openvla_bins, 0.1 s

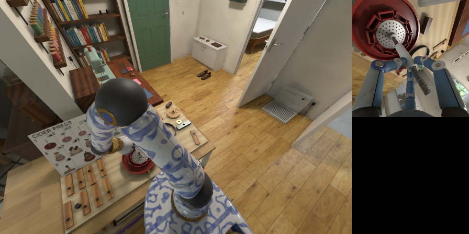R -233 155 742, 19 19 96, 31 -94 12, 19, tips 0 -17 144, 15 8 147, -17 10 147. Base. Camera 853, 0 -66 -75

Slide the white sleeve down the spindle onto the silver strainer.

128 135 135 129 128 128 8 128 128 128 128 128 128 128 128 128 128 128 128
